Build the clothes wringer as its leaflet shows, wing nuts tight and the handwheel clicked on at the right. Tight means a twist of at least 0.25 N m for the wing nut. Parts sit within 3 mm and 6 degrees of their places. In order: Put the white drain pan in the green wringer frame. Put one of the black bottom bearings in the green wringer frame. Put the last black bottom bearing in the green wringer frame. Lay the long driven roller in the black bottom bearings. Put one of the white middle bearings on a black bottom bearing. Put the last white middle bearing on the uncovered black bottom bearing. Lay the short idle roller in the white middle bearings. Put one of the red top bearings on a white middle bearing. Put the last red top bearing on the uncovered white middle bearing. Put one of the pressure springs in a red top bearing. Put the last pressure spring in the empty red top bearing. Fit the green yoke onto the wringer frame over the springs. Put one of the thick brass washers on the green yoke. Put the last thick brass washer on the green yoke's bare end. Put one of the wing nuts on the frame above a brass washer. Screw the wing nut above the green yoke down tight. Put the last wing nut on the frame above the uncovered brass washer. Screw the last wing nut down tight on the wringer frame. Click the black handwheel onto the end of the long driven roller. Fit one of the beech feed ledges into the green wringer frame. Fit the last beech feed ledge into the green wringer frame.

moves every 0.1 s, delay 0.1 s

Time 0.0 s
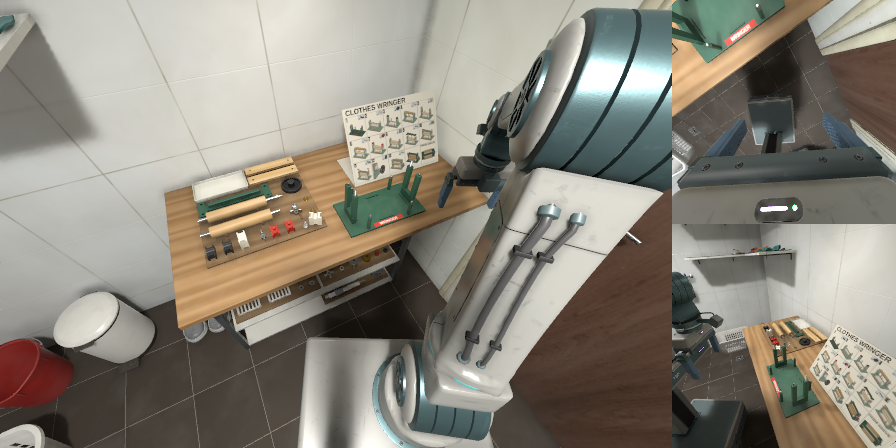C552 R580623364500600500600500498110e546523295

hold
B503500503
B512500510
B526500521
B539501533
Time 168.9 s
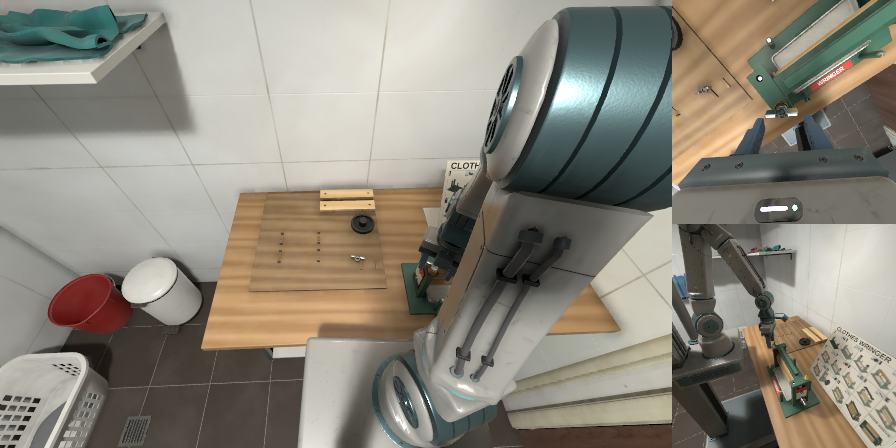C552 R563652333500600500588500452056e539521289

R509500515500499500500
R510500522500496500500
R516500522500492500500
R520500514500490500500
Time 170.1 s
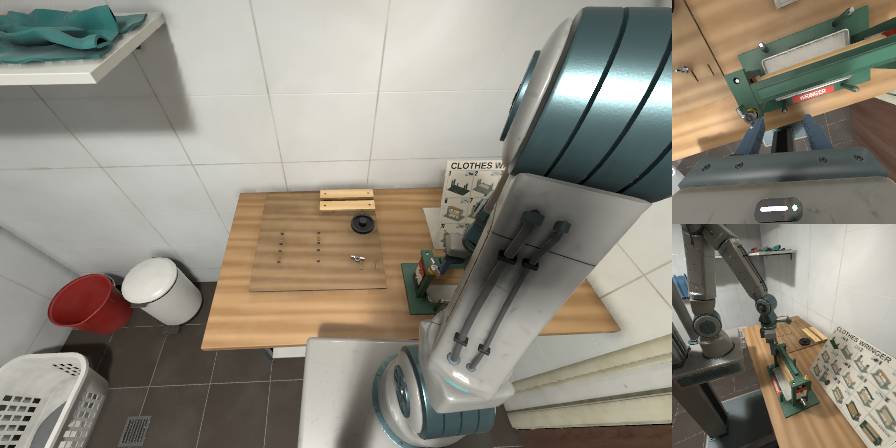C552 R575652332500600500598500481056e542522292

R482500508500489500500
R484500516499489501500
R489500523499489501500
R499500527500489500500
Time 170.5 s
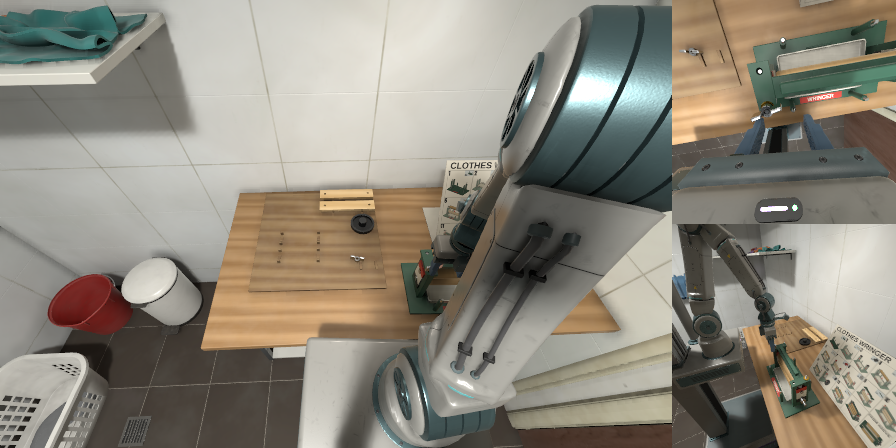C552 R569652334500600500600500496055e541521291

R505500526501489500500
R512500520501490500500
R516500511501490500500
R518499501501490500500
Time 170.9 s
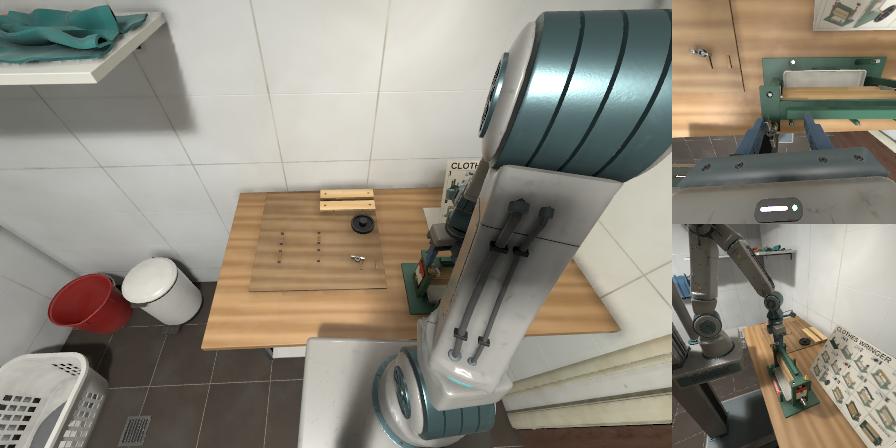C552 R570652343500600499599500511056e541523298

R518499493500490500500
R514500485500490500500
R507500481500489500500
R498500480500489500500
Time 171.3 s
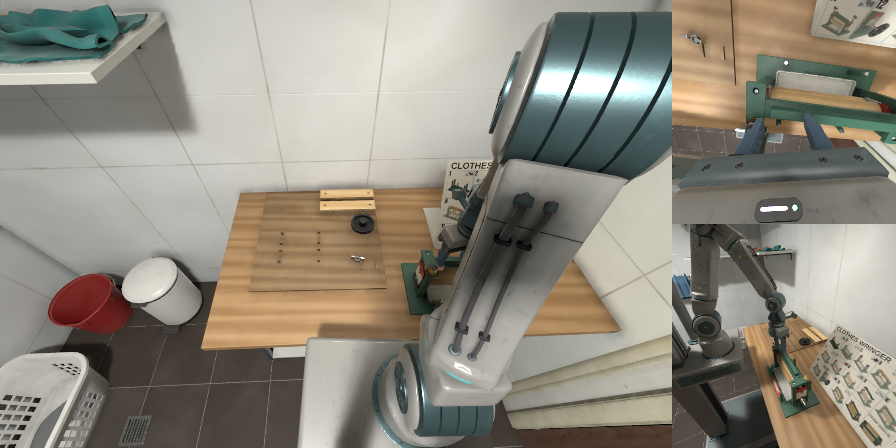C552 R576652341500600500597500525056e544524298

R490500484500489500500
R483500493500489500500
R480500501499489500500
R478500509499489500500
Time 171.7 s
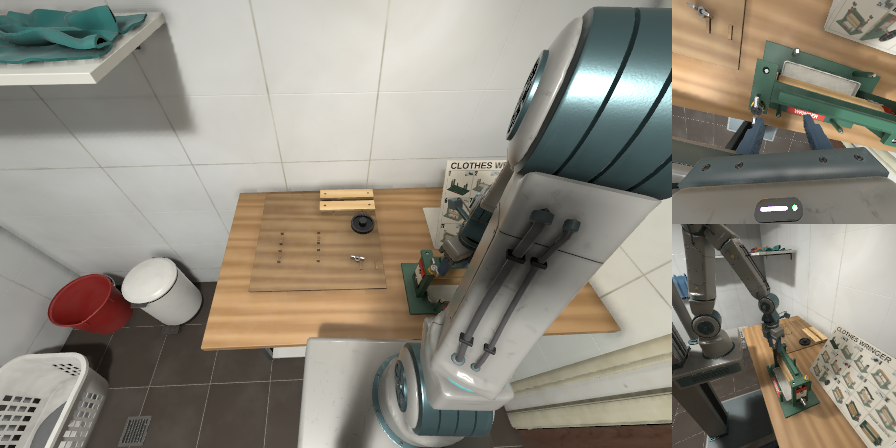C552 R573652336500600501592500539055e544522293

R480500516499489500500
R486500523500489500500
R494500525500489501500
R504500522501490501500
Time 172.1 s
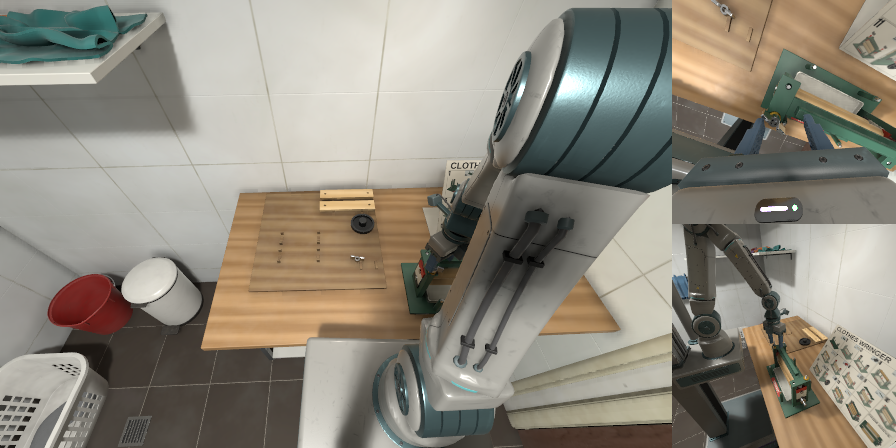C552 R566652341500600499585500553056e542522295

R511500516501490500500
R516499509501489500500
R519499501500489500500
R518500491500490500500
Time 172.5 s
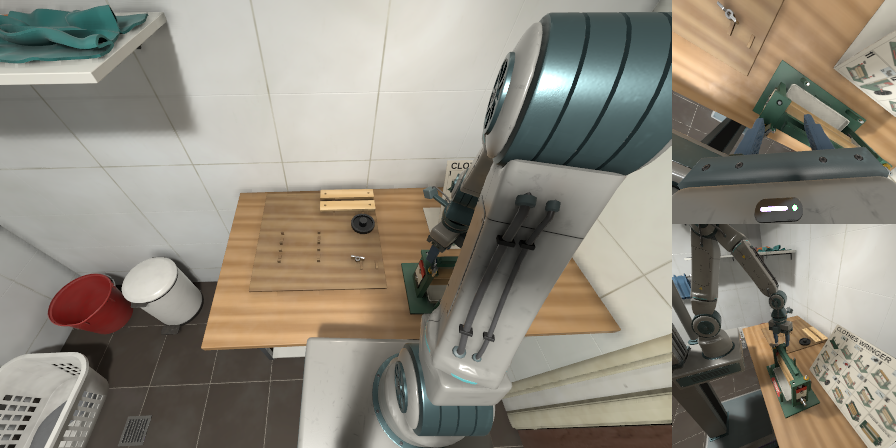C552 R569652348500600500576500565056e543524300

R514500485500490500500
R506500482500489499500
R498500482500489499500
R488500486500489500500
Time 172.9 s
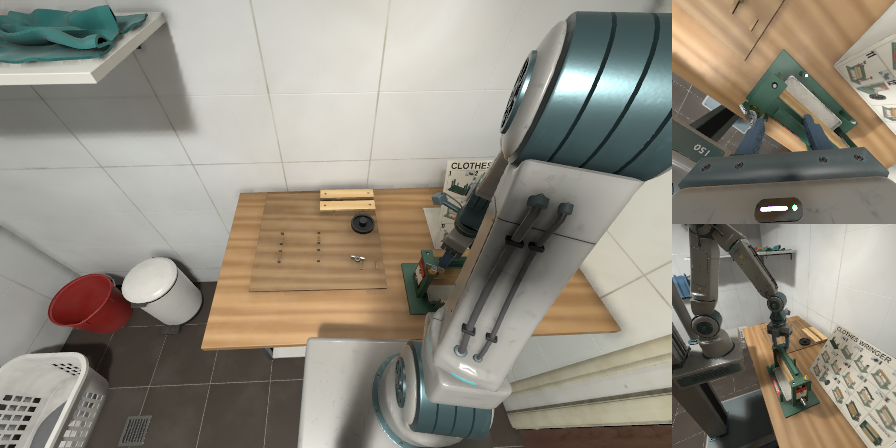C552 R574652343500600500566500575056e546524297

R481500491499489500500
R476500499499489500500
R474500507499489500500
R478500515500489501500
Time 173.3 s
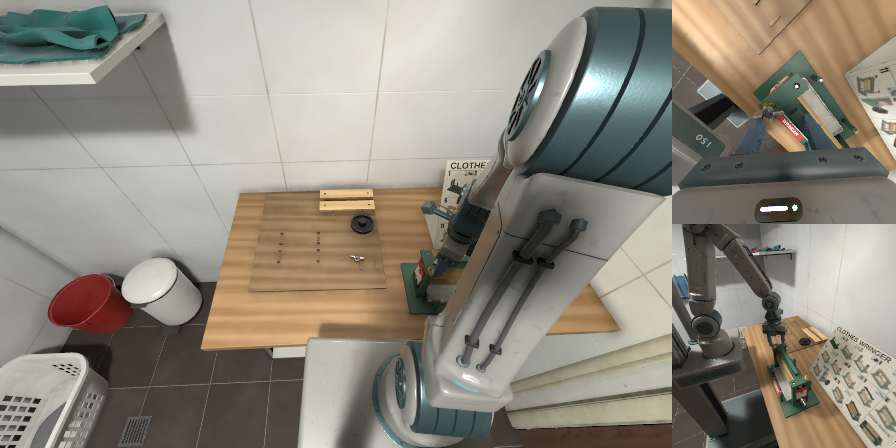C552 R568652340500600500554500584056e544522294

R484500520500489501500
R494500520500490501500e496504513
R503500518500490500500
R511499514501490500500
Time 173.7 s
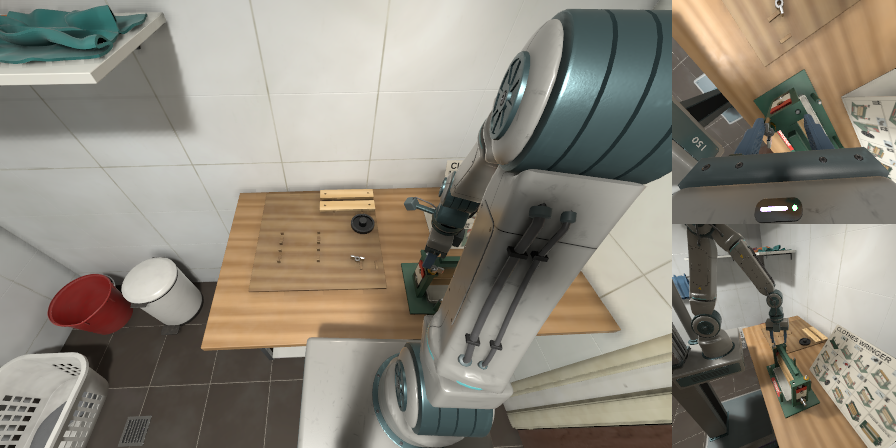C552 R562652346500600499541501591057e542523297

R518499509501490500500
R520500499501489500500
R519500492500489500500
R513500485500489500500
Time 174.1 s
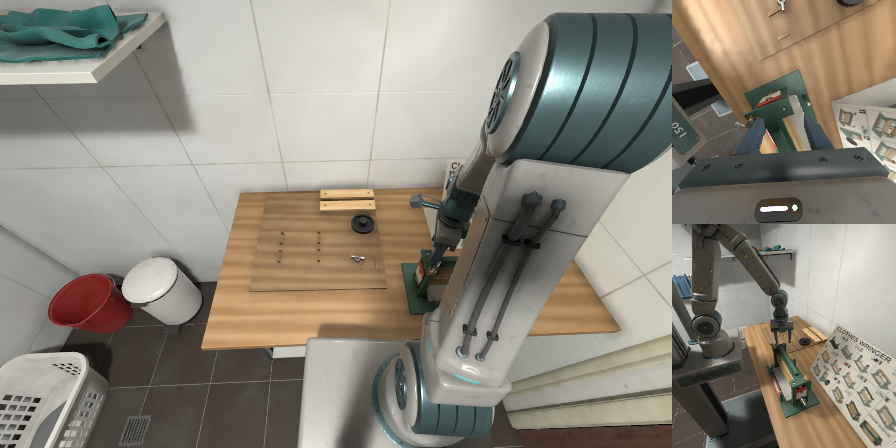C552 R567652350500600500527500596056e544524300

R505500482500489500500
R494500482500489499500
R487500482499490500500
R489500481500493500500
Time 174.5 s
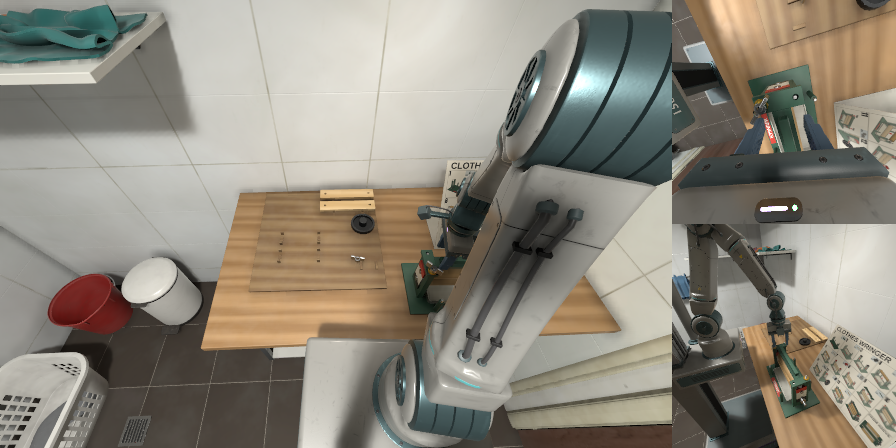C552 R570652344500600500513500599055e546523296

R494501481500497500500
R493501487
R489501496
R490501501
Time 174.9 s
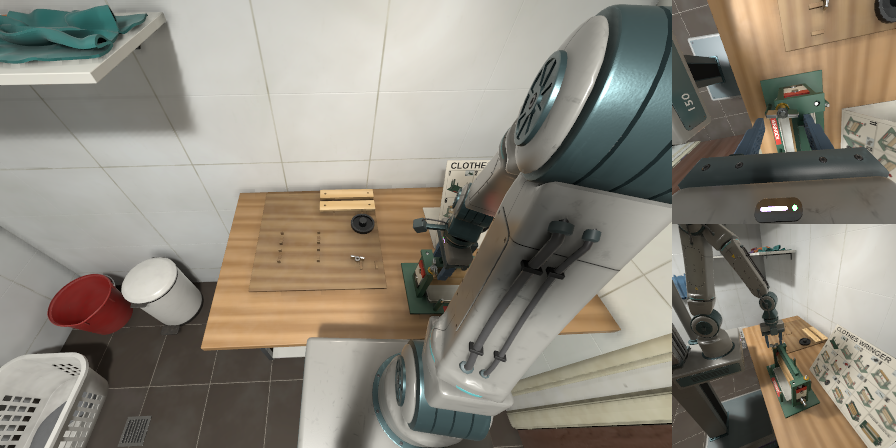C552 R566652337500600500507500600056e545522291

hold
hold
hold
hold
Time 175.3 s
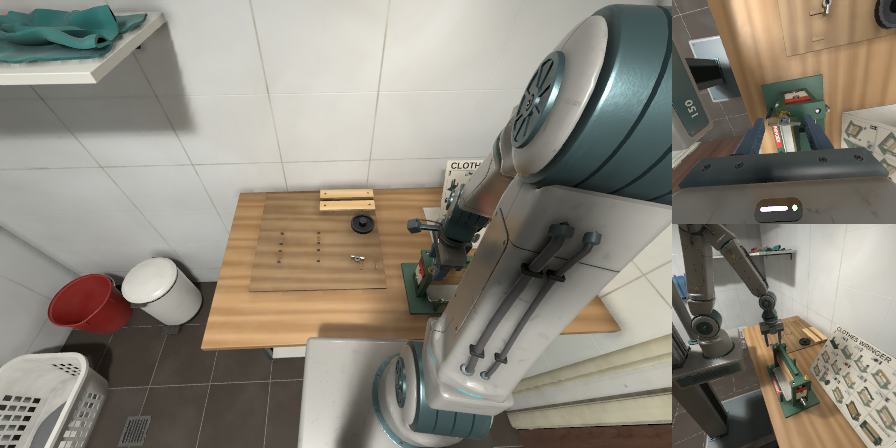C552 R564652337500600500507500600056e544521291

R500500500500502500500
R500500500500504500500
R501500500500504500500
R501500500500504500500
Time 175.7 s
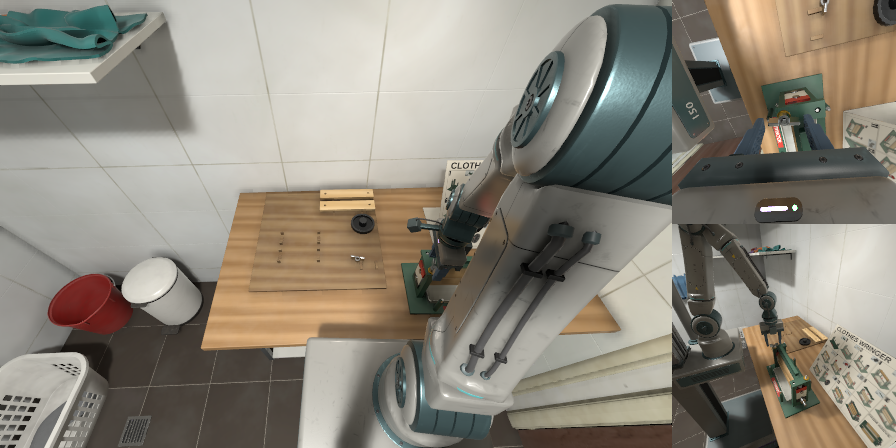C552 R564652337500600500510500599056e544521291

hold
hold
hold
R500500500500500500460
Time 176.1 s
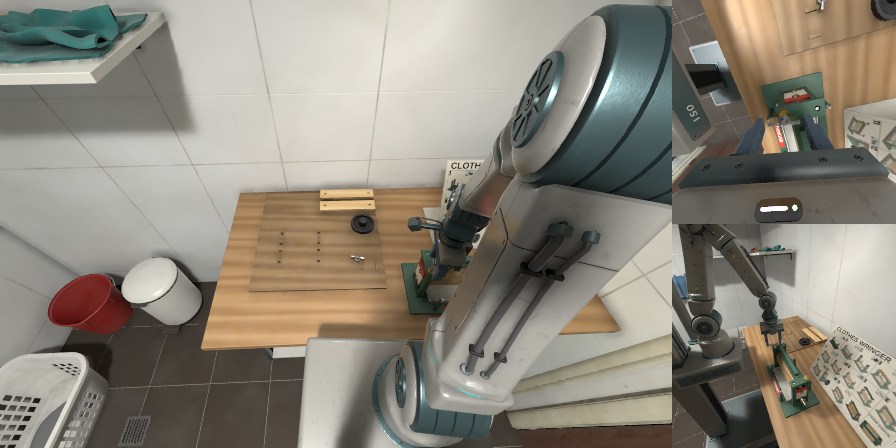C552 R564652337500600500513500599056e544521291

R500500500500500500460
R500500500500500500490
R500500500500500500490
R500500500500505500490
R500500500500514500500
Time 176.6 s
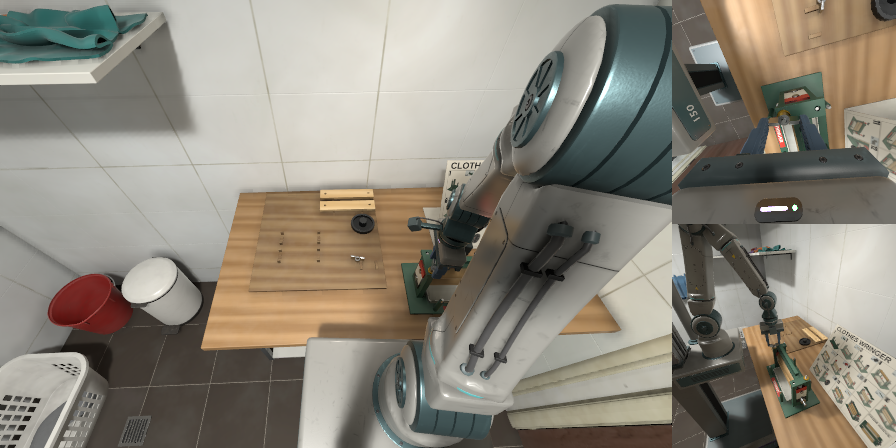C552 R564652337500600500513500599045e544521291

R500500500500527500500
R500500500500539500500
R500500500500542500500
R500500501500536500500
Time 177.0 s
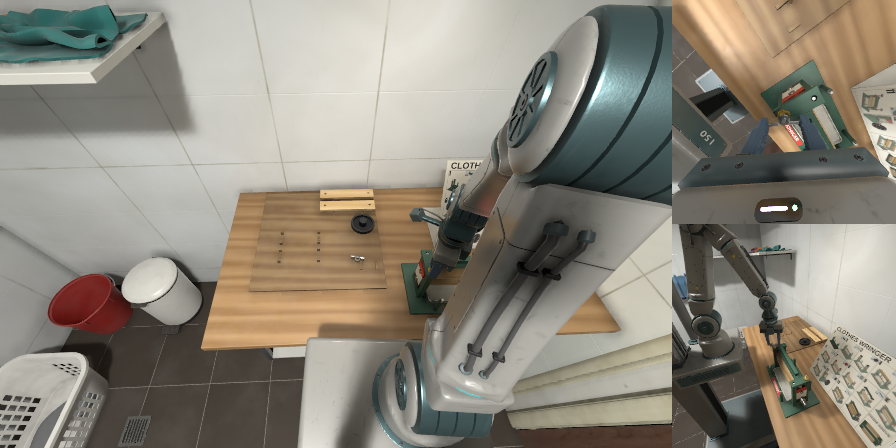C552 R564652337500600500551500586045e543521291

R500500501500528501500
R500500501500523501500
R500500501500517500500
hold
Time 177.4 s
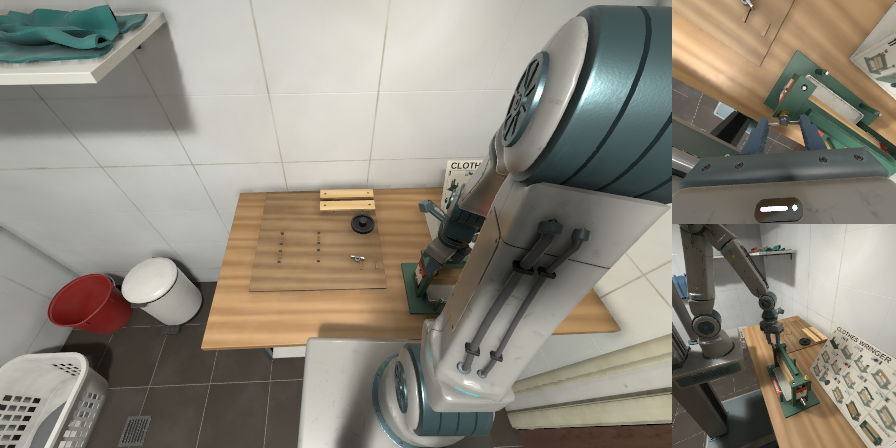C552 R564652338500600500579500562045e543522292

R500500501500504500500
hold
hold
R500500500500501500511
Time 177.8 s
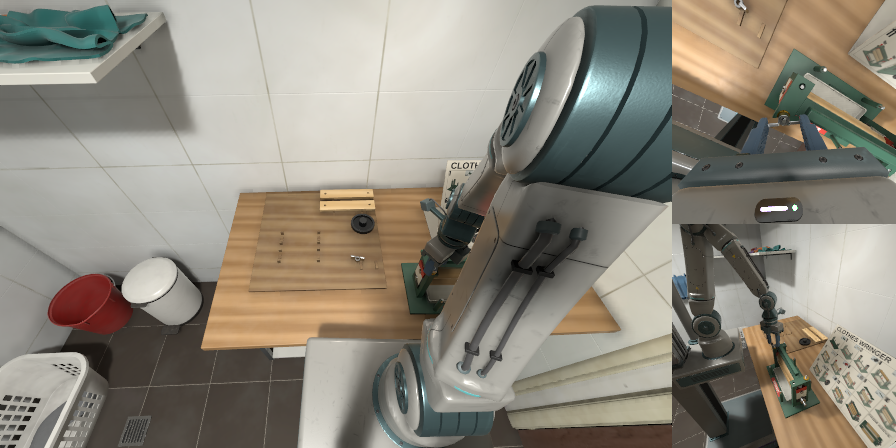C552 R564652338500600500581500558045e542522292

hold
hold
hold
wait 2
R500490500
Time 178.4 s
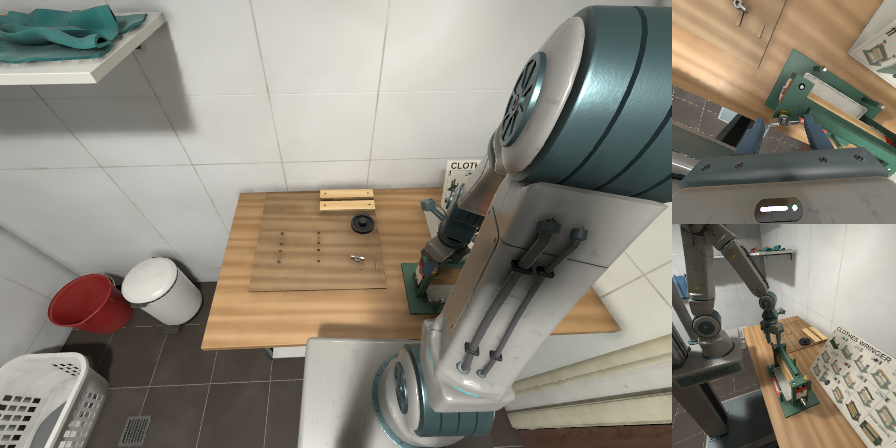C552 R564652338500600500582500558056e542522292

R498480502500501500500
R486478509500506500500
R472486519500511500500
R460496527500515501500
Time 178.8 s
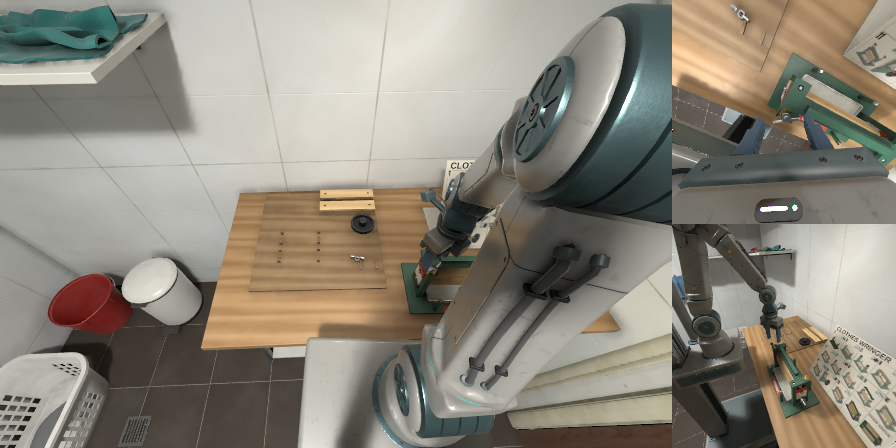C552 R560646340500600500585500553056e542520286

R456504531500517501500
R456513529500519501500
R457520529500519500500
R460527527500520500500e474515539
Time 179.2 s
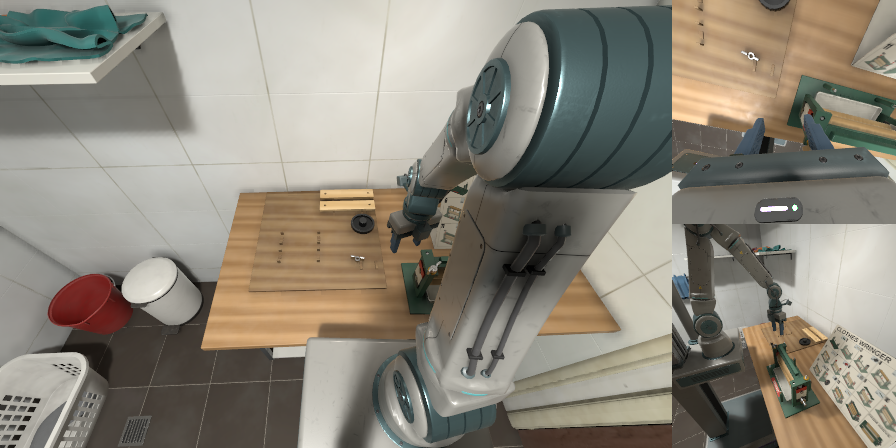C552 R544648351500600500595500531056e537522293

R464533525500519500500
R467539522501519500500
R470542521501518501500
R473541519501517501500
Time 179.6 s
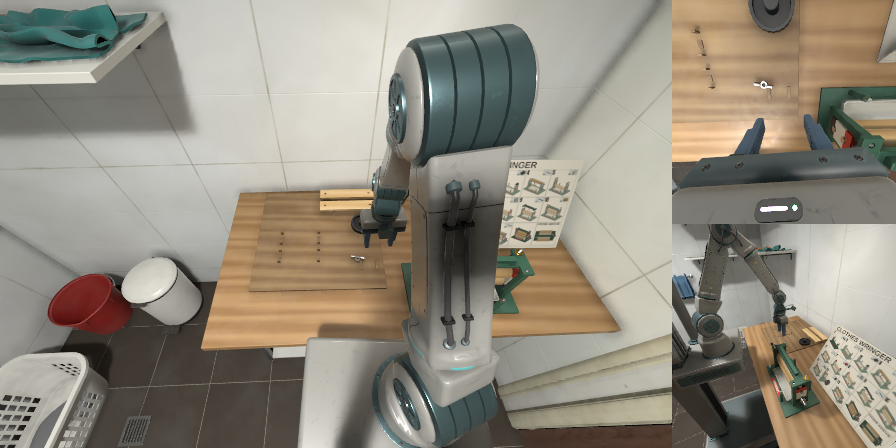C552 R529662361501600500600499505056e526529309

R476538517500515501500
R480532513500512500500
R485526510501509500500
R491519506501505500500
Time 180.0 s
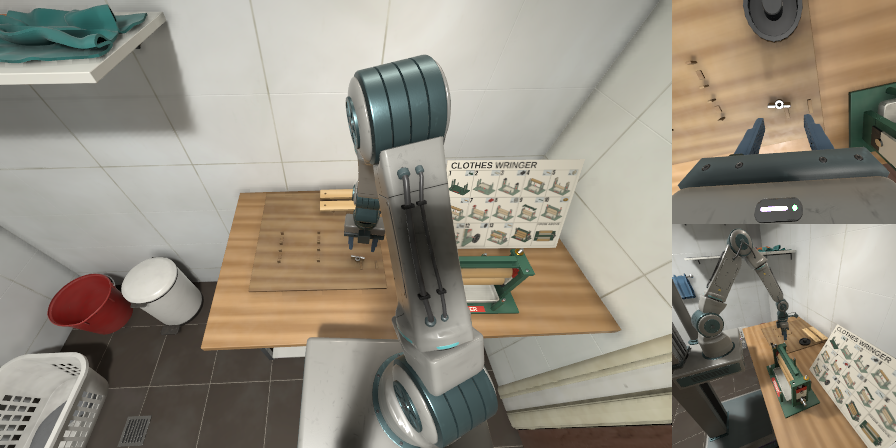C552 R520677367500600499599500486056e517540323

R497513502
R501506501
R501502500
hold
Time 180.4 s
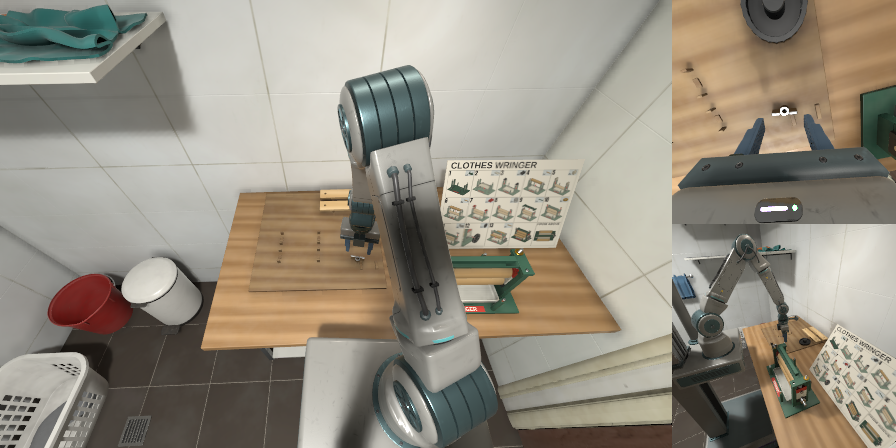C552 R519681368500600500599500483056e515544328

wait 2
R500508499
R500516499500501500500
R500521499
R501520500
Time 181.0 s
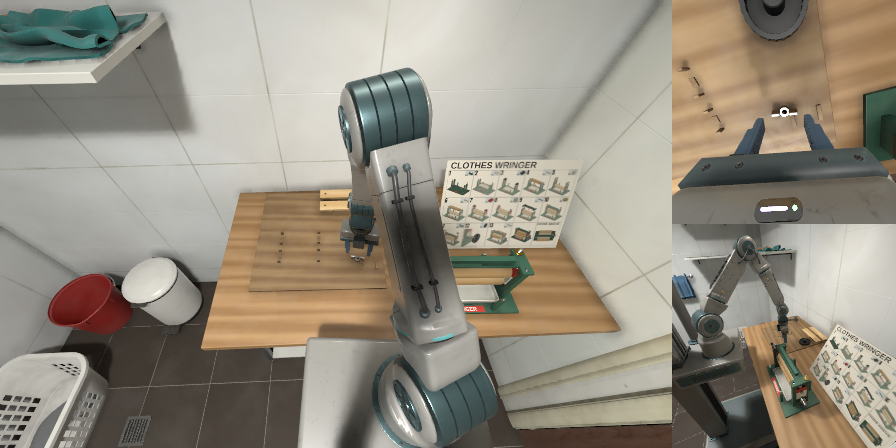C552 R519684368500600500599500483056e515546330

R501516500
R500512500
R500506500
hold
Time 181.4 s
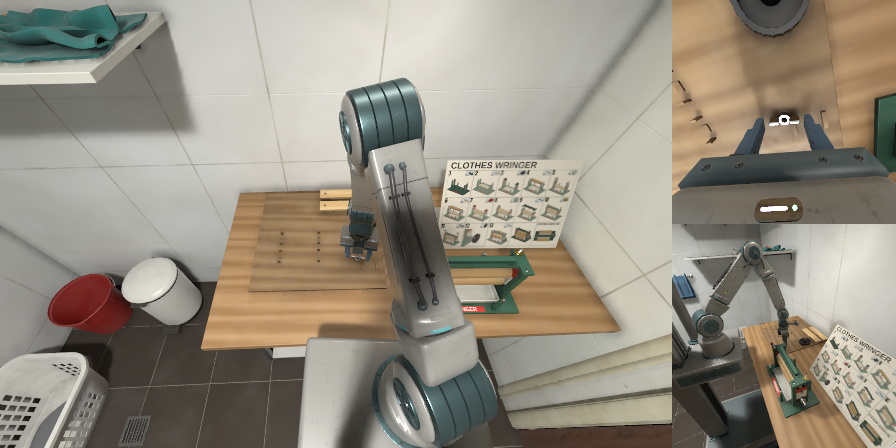C552 R519691368500600500598500482056e516550335

hold
R500500500500500501460
R500500500500500501460
R500500500500500500460
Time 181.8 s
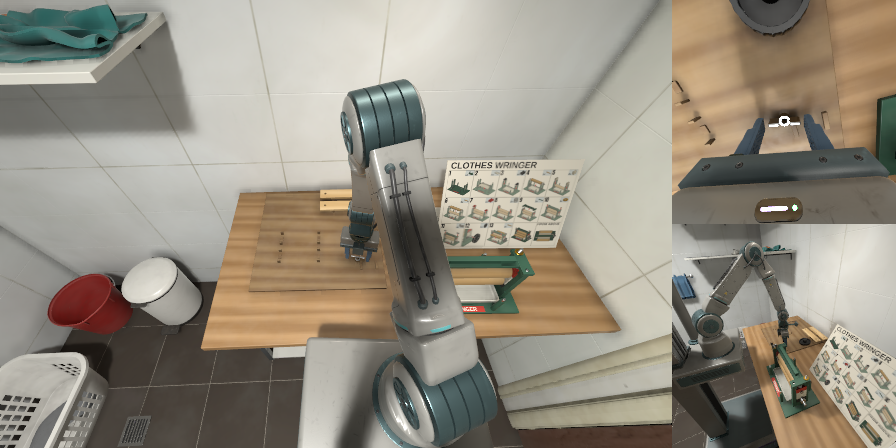C552 R519692368500600500598500482045e516551335

R500499500500500500490
R500499500500500500490
R501500500500500500490
hold
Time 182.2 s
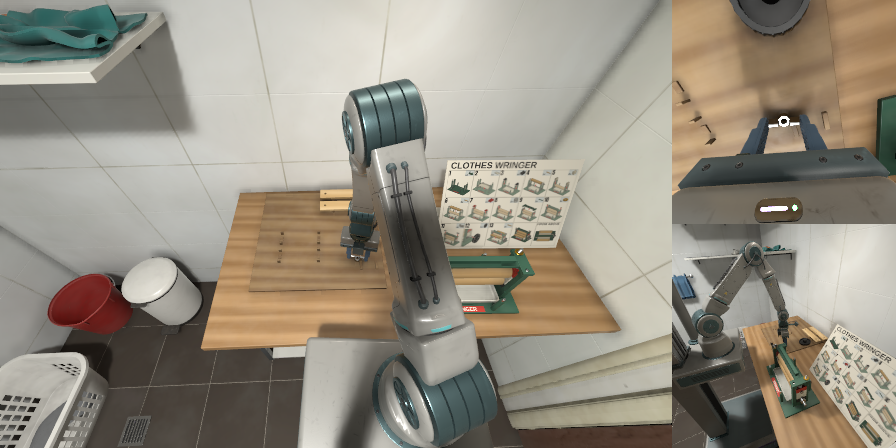C552 R519691368499600500598501482045e517551335

hold
hold
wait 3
R500488500
R502476500
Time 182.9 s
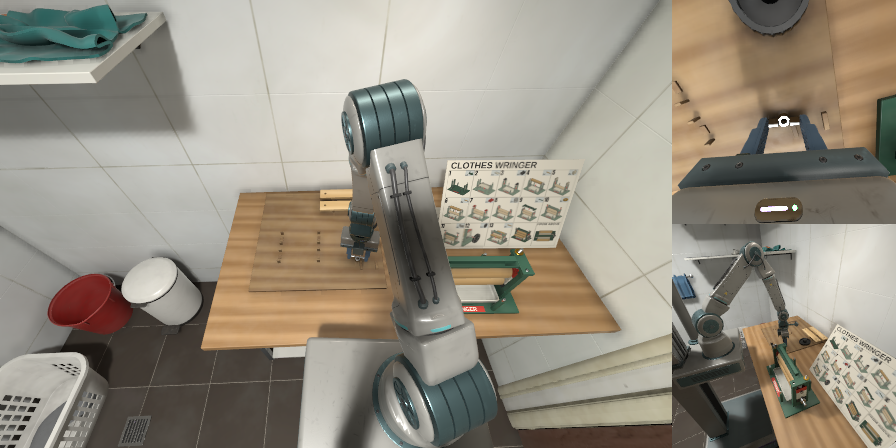C552 R519692368500600500598500482045e517551335

R513465500
R527462500
R541463501500501500500
R549467500
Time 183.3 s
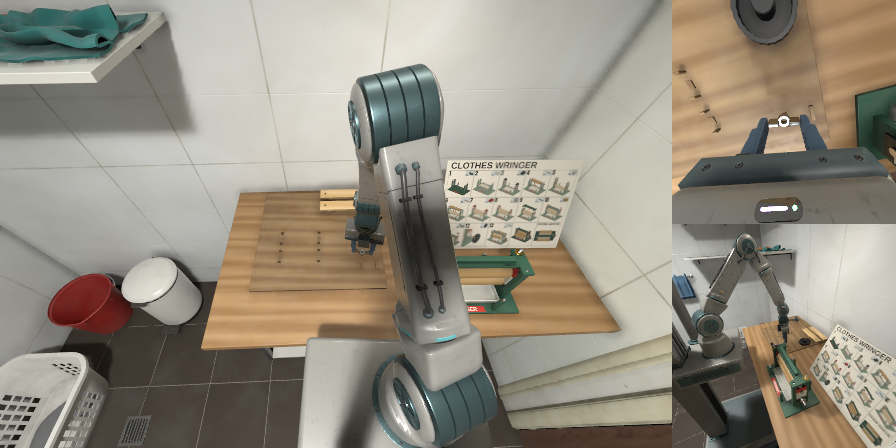C552 R524680368500600500598500482045e520542328

R553469500500501500500
R553469501500501500500e523485484
R553469501
R552470501500501499500
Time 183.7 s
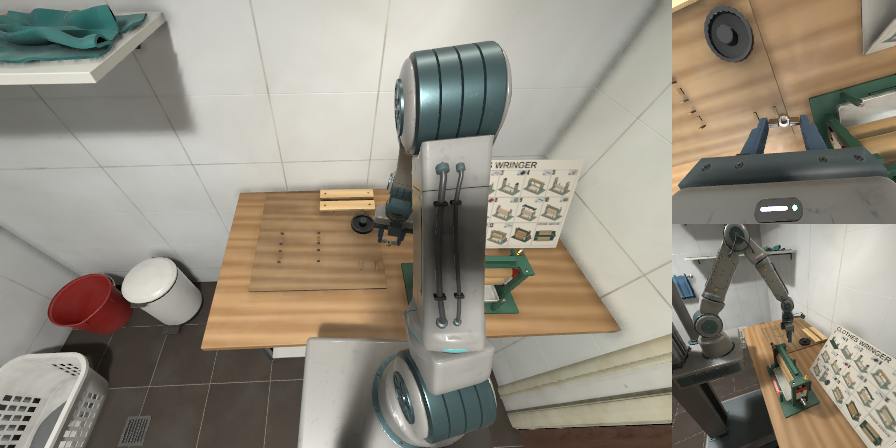C552 R544667368499600500598501481045e530535320

R553470500
R553469500499501500500
R553469501499501500500
R553470501500502500500
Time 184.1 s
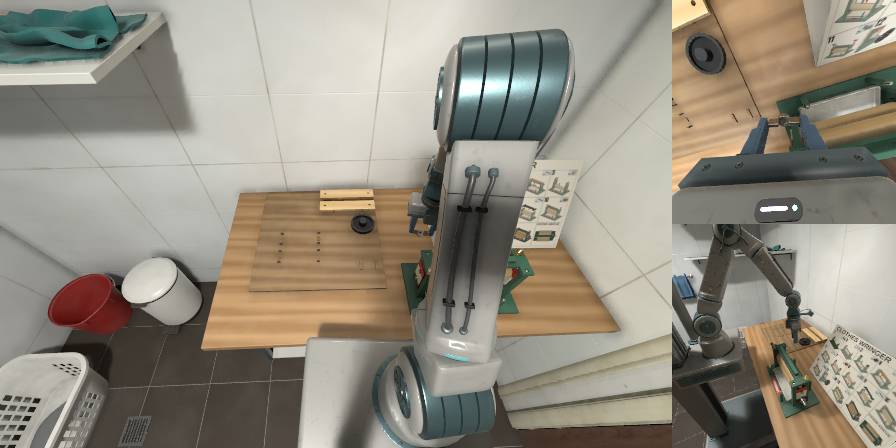C552 R565655368499600500598501480045e539531315

R554471499
R555473496
R556479491500501499500
R556486487
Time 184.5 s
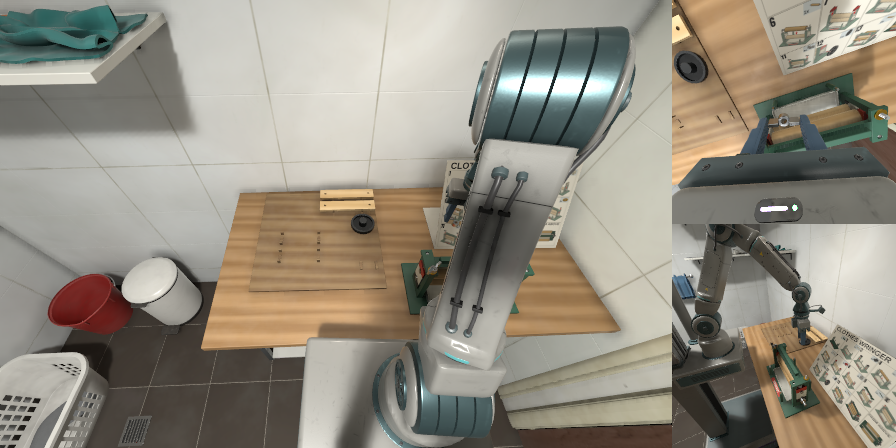C552 R586643368499600500598501478045e547529311

R556493481499501500500
R555499477499501500500
R552504475
R547507475500501499500
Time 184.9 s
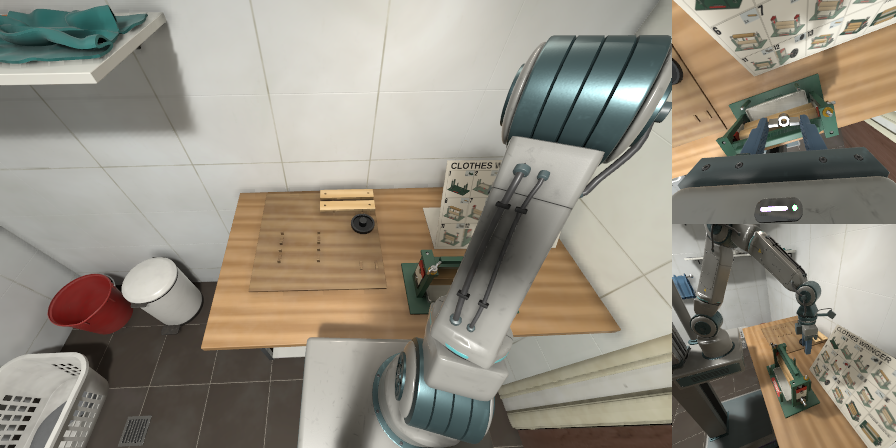C552 R608639361499600500597501477045e555531312

R538510478
R529511483500501500500
R516512491
R507511497
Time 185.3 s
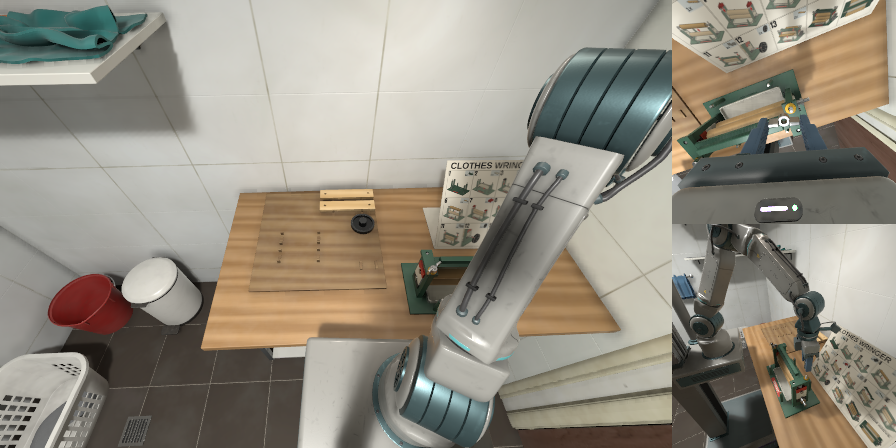C552 R624643352499600500597501476045e564534313

R500508500
hold
hold
hold
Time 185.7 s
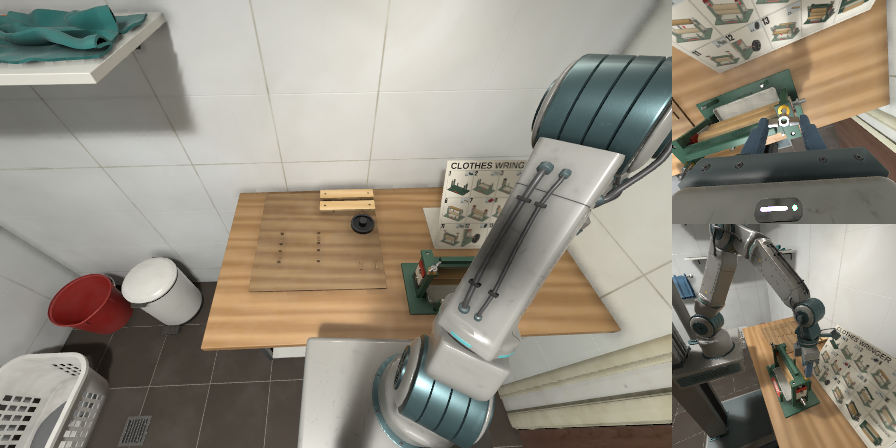C552 R626646351499600500597501476045e566535314

R500500500
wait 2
R500504500500500499500
R501508501
R501510501500500499500
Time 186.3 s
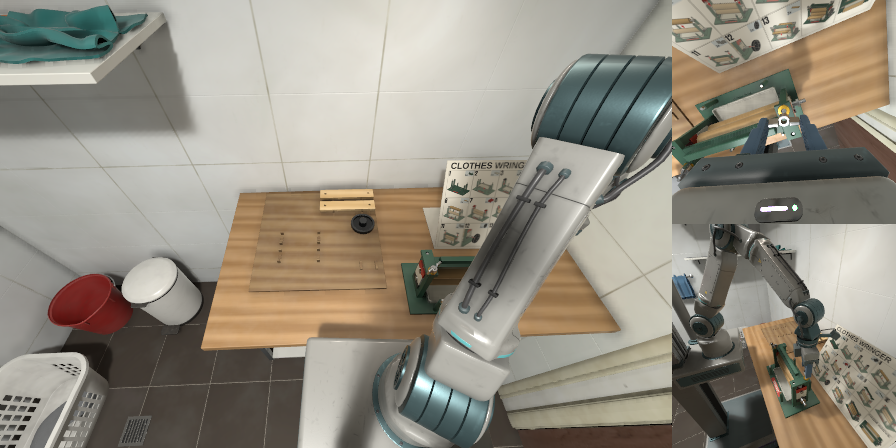C552 R626647351500600500597500476045e566535314

R501508501
R500507500
R500506500
R500506500e498502504
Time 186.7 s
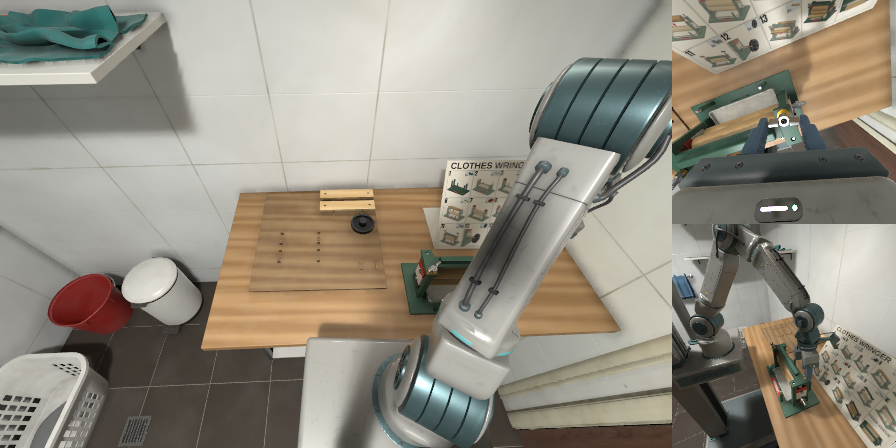C552 R626651352501600500597499476045e567536316

R500505499
hold
R500501500
hold
hold
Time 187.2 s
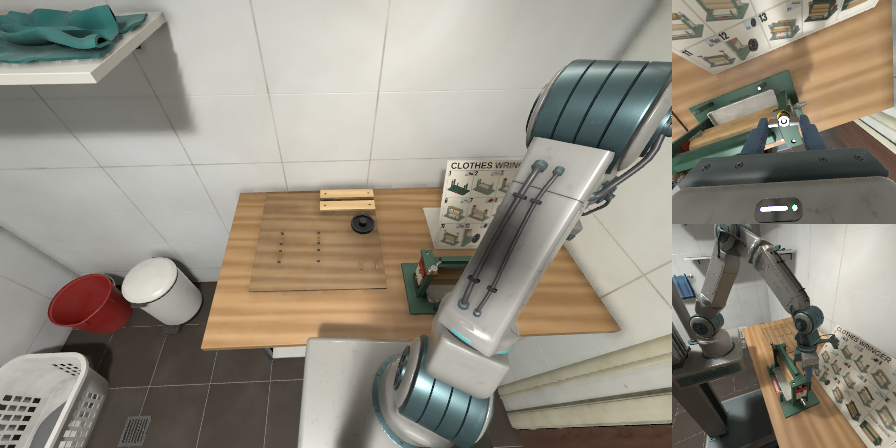C552 R626652352501600500597499476045e567537317

R500501500500519500500
R500501500501539500500
R500501500501553500500
R500501500501558500500
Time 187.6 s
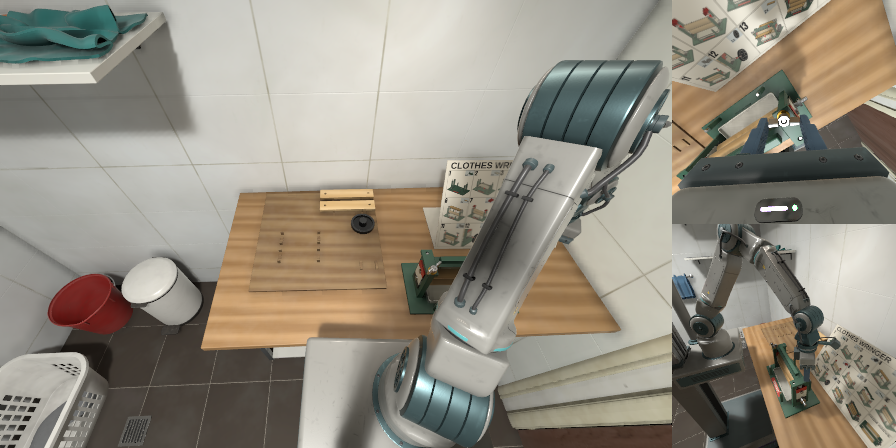C552 R626652352501600500584499445045e565538319

R500501500501560500500
R500501500501560500500e485509518
R500501500501560500500
R500501500501556500500
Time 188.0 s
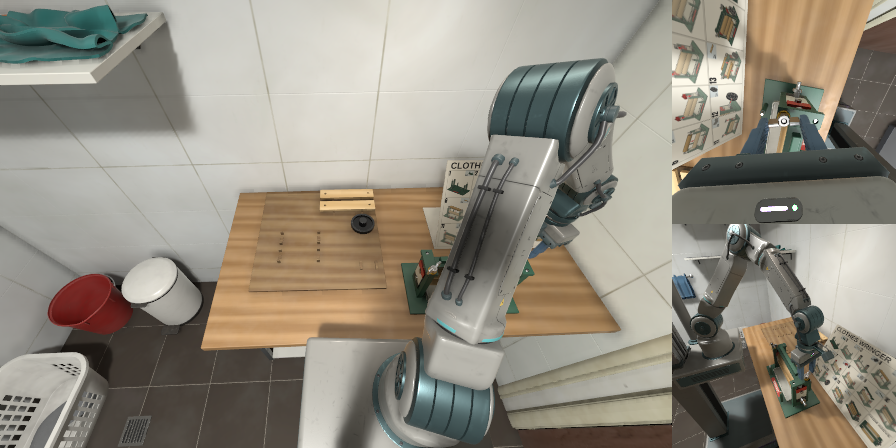C552 R626652352501600499518499402045e560540325

R500501500501537500500
R500501500501516500511
R500501500501503500500
R499501501
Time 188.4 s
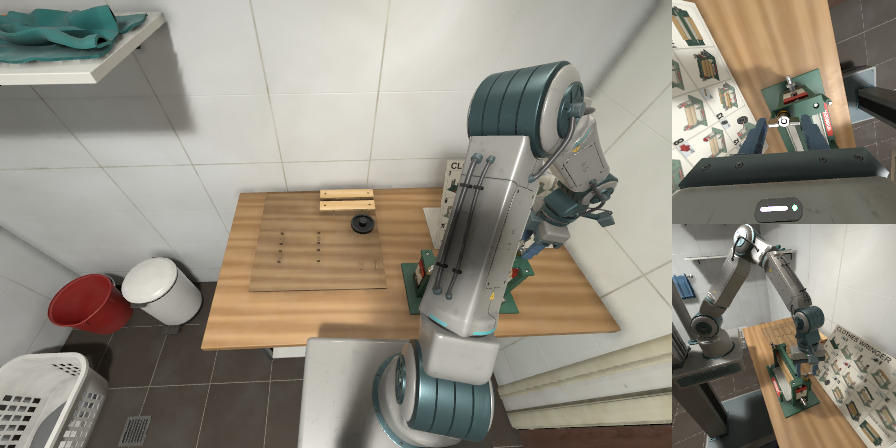C552 R626652352501600499475499403056e557543329

hold
R498500501
R493500502
R487499501
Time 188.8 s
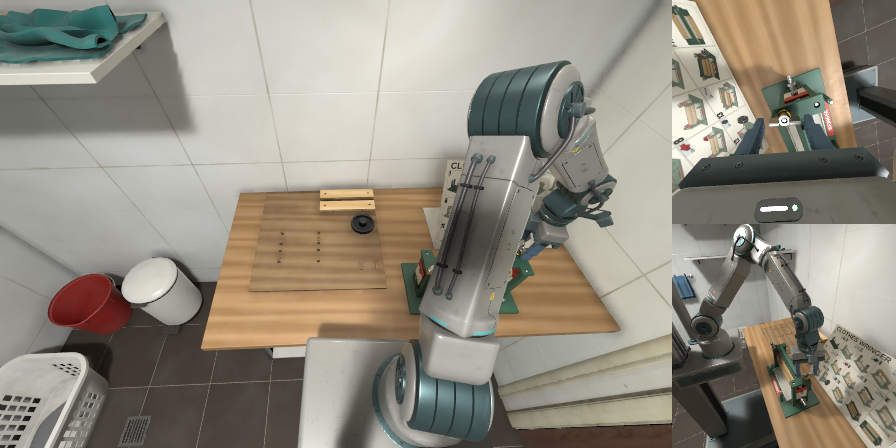C552 R626652352501600500476500403056e556543329

R485499492
R489499483
R503500486
R517500495500499500500
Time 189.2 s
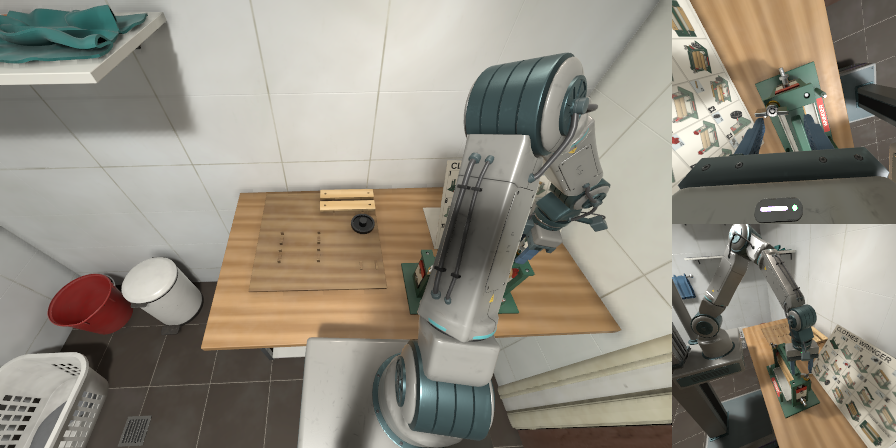C552 R621652348501600500476500403056e554540327

R524501496500496500500
R526500490500493500500
R520499484500491499500
R510500481500490499500
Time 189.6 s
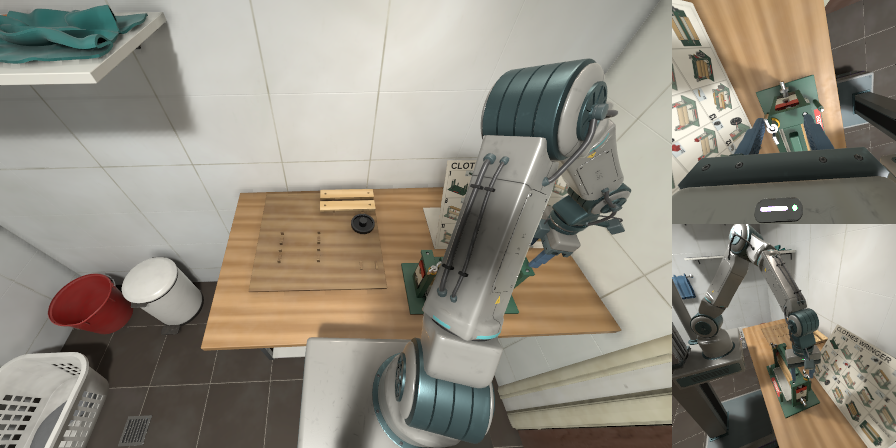C552 R629652346501600500482500402056e559541326

R498500482500489499500
R491500483499489500500
R484500490499489500500
R481500498499489500500
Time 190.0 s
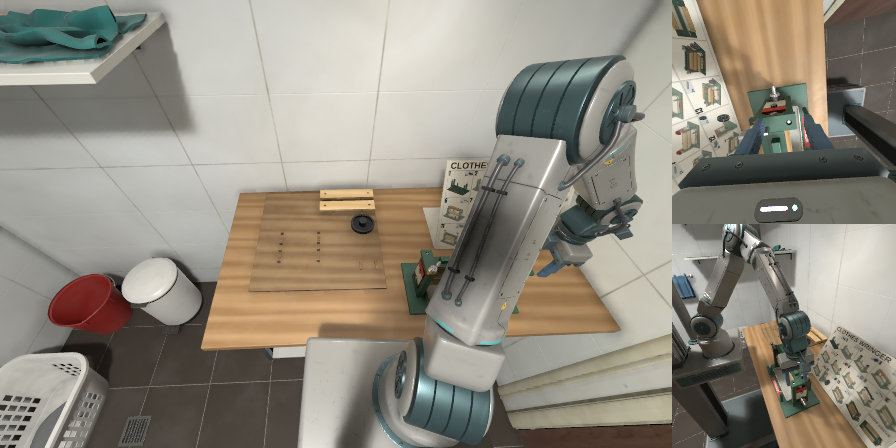C552 R628652339501600500497500400056e561539322

R480500506500489500500
R484500512500489501500
R493500517500489501500
R503500520499489501500e501507510
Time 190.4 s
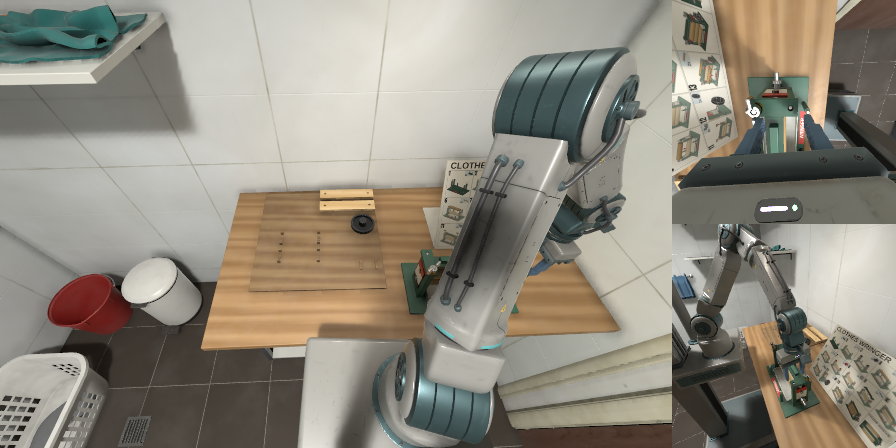C552 R622652342501600500512500401055e558536320

R512500519500489500500e506510512
R519500517500489500500e512510510
R525500509501489500500e517509505
R527499502501489499500
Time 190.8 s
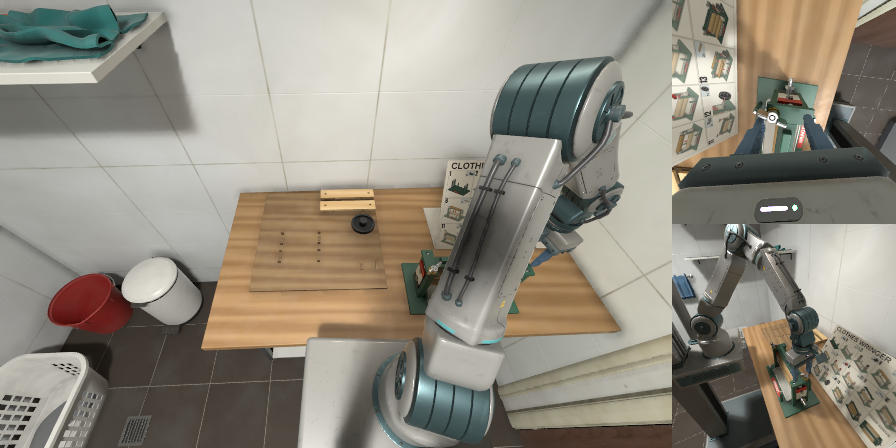C552 R627652348500600499527499404056e561539323

R523499493501490499500
R516499487500490499500
R507500482500490500500
R498500480500490500500
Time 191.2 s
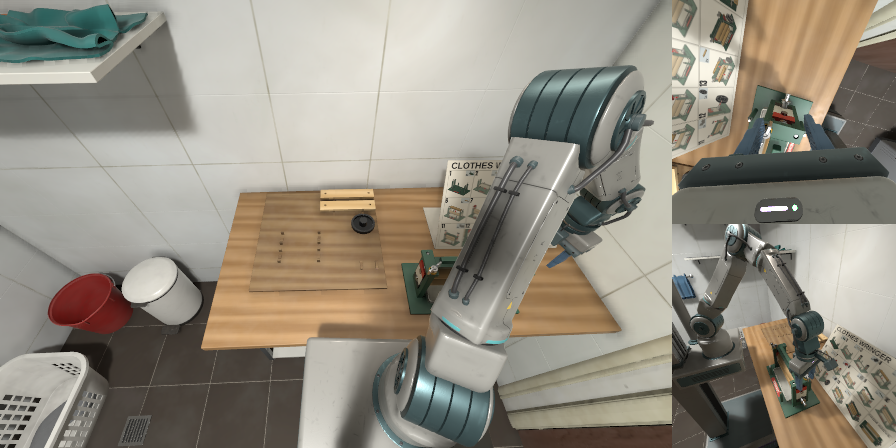C552 R635652345501600500541499409057e566541323

R489500483500489500500
R483500490500489499500
R481500498499489500500
R482500505499489500500
